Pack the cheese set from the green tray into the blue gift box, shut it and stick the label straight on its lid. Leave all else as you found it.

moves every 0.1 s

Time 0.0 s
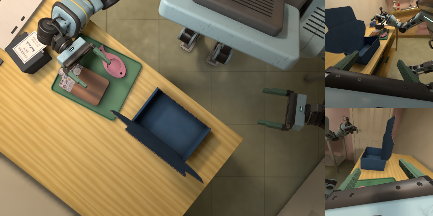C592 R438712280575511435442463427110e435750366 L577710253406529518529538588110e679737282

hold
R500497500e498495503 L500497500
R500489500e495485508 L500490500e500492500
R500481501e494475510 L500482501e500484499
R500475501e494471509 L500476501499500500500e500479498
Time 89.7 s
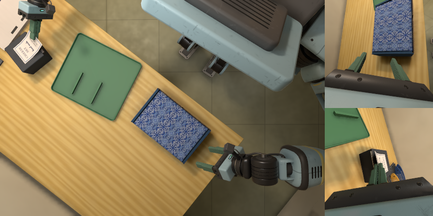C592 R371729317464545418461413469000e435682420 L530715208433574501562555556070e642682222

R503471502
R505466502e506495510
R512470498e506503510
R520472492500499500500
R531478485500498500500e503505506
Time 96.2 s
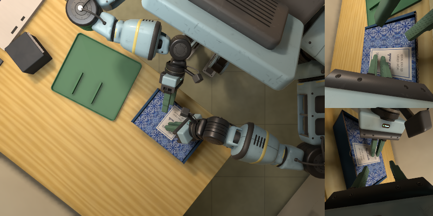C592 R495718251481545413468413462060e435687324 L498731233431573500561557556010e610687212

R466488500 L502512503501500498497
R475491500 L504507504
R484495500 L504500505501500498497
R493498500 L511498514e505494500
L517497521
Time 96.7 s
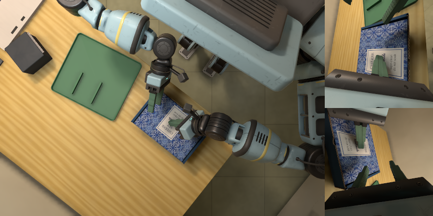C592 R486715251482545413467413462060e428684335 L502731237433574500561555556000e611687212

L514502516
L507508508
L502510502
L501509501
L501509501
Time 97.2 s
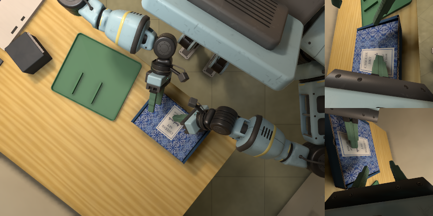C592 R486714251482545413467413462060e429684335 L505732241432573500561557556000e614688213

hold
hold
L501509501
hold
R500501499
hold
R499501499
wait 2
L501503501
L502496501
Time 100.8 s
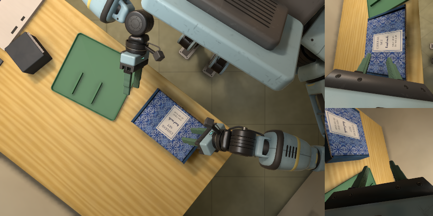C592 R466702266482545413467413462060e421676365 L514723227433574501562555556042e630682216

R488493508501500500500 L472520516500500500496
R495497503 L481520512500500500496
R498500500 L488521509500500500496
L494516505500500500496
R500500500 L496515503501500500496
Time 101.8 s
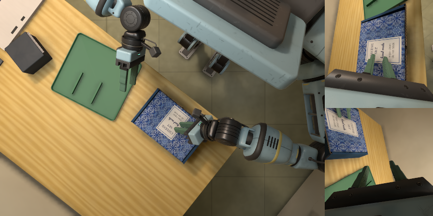C592 R465701268482545413468413462060e420675371 L508731232433574501562555556020e619686214

L492514500501500500496
L492513499501500500496
L491513499500500501496
L491512498500500501496
L491512498500500501496
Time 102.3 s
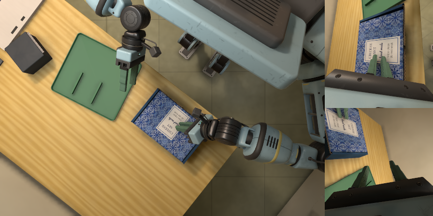C592 R465701268482545413468413462060e420675371 L509732233434575501563554556011e619687214

R497502498 L490511497500500501497
L490511497500500502497
L490511496500499502497
hold
L492508496500500501513
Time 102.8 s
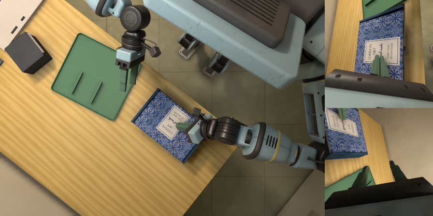C592 R465701268482545413468413462060e420675370 L508732233433575501562555556002e619687214

L494506497
L499501500
L503493503
L506482501500500500540e506489501
L509473497500500500540e510484502
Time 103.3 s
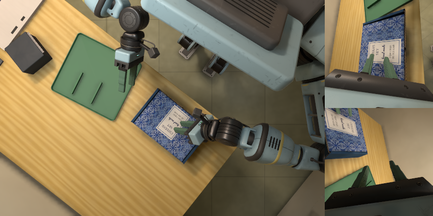C592 R464701268482546413467414462060e420675371 L509726233433574501562555556036e620685214

L517473490500500500531
L526479481
L534485475
L538487472
L539488472
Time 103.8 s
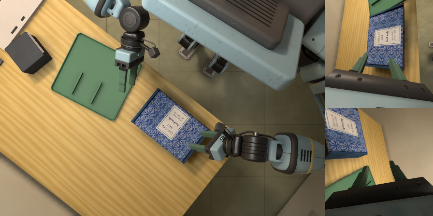C592 R464701268482545413468414462060e420675370 L526716221433574501562555556060e637681219

R500500500 L539488472
L538489472
L536490473
L529492479
L520495486
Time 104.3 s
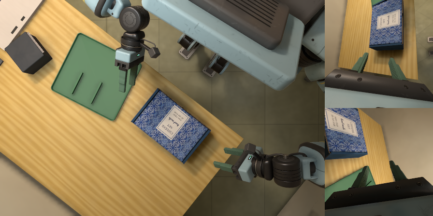C592 R464701268482545413468414462060e420675370 L544710208433574501562555556060e653682229

L510497492
L503499496
hold
L500500500
hold
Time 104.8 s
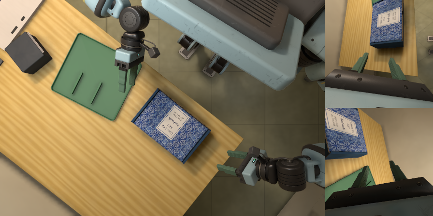C592 R464701268482545413468414462060e420675370 L546710206433574501562555556060e655682230

hold
hold
hold
hold
hold
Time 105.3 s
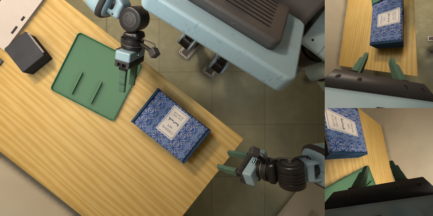C592 R464701268482545413468414462060e420675370 L546710206433574501562555556060e655682230

done
